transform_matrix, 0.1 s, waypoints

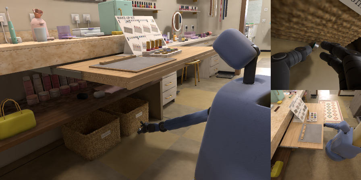R 1074 -168 56, 87 -16 -46, 5 -91 40, 20, tips 0 -21 177, 15 21 178, -15 21 178. Base. Camera -297 742 987, 80 -51 -31, -55 -83 -7
matrix: 0.487 0.049 0.872 1.074 0.374 -0.914 -0.158 -0.168 0.789 0.403 -0.463 0.056; gripper: 0.020; thumb: 0.000 -0.021 0.177; index: 0.015 0.021 0.178; middle: -0.015 0.021 0.178
base: 0.000 0.000 0.000

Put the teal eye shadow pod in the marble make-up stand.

matrix: 0.487 0.049 0.872 1.080 0.374 -0.914 -0.158 -0.169 0.789 0.403 -0.463 0.048; thumb: 0.000 -0.022 0.177; index: 0.015 0.020 0.178
